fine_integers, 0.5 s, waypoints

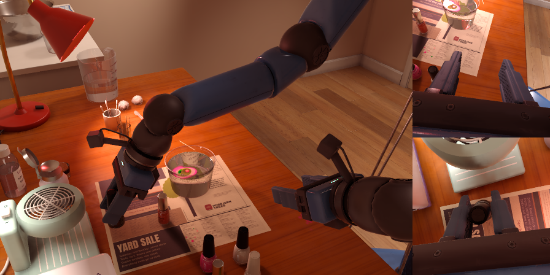R 753 -166 824, 53 -6 -85, -11 -99 0, 30. L 459 3 903, 5 -86 -50, -100 -6 0, 56. Camera 827 424 1362, -36 -76 -55, -91 42 0
75296,-16570,82433,29854,-1667,8531,2964,45872,285,90282,16404,-15441,9461,5600

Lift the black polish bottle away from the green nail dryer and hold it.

70999,-15486,92520,29895,-1449,8945,2177,45806,295,90299,16404,-15450,9476,5600
